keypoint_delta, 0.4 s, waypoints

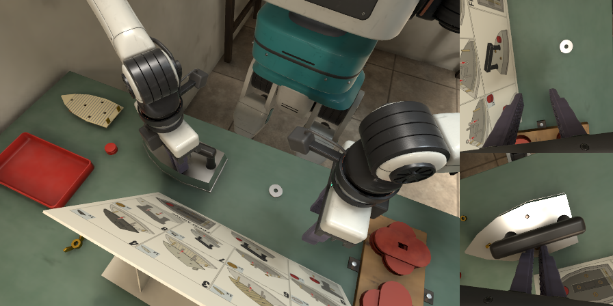R -90 526 288, 3 100 3, 65 0 -76, 10. L 167 466 142, -1 100 0, 40 0 92, 46. Base. Camera 580, 3 86 52, 100 -4 0

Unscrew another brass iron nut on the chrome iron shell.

R506500496490500489500500519 L500500500 B500500500
